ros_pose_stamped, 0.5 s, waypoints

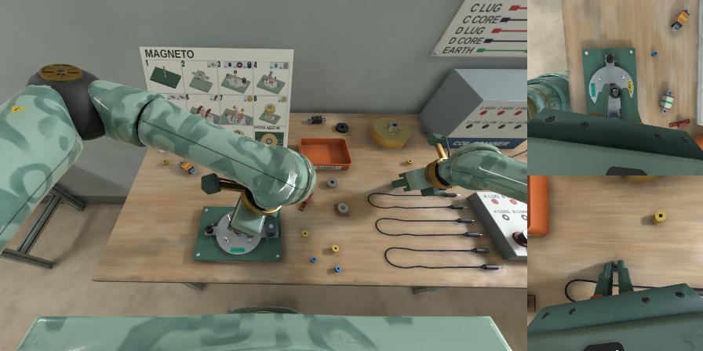R 475 -395 19, 40 9 -91, 24 -97 0, 11. L 330 57 109, 12 40 -91, 96 -28 1, 20. Base. Head 0 55. Camera 140 0 538, 57 0 -82, 0 -100 0
right_pose: {position: {x: 0.4745, y: -0.3954, z: 0.0192}, orientation: {x: -0.970, y: -0.117, z: -0.211, w: 0.023}}
right_gripper: {position: 0.0106}
left_pose: {position: {x: 0.3297, y: 0.0573, z: 0.1091}, orientation: {x: -0.781, y: -0.587, z: -0.172, w: 0.126}}
left_gripper: {position: 0.0204}
base: {forward: 0.0000, left: 0.0000, turn_left: 0.000}
head: {pan: 0.000, tilt: 0.962}

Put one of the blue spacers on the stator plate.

right_pose: {position: {x: 0.4750, y: -0.3956, z: 0.0187}, orientation: {x: -0.970, y: -0.117, z: -0.211, w: 0.023}}
right_gripper: {position: 0.0003}
left_pose: {position: {x: 0.3300, y: 0.0574, z: 0.0824}, orientation: {x: -0.781, y: -0.587, z: -0.172, w: 0.125}}
left_gripper: {position: 0.0000}
